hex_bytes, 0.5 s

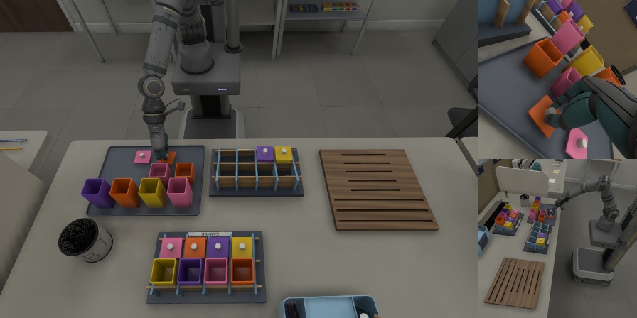R -242 667 458, 0 100 0, 0 0 -100, 3, tips 13 27 105, 13 51 106, 6 36 62. Base. Camera 694, -1 83 55, 100 1 0

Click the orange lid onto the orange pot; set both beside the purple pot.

80080E70E8017FF7F2FFF80E8797C68137967C98008017CE800800800
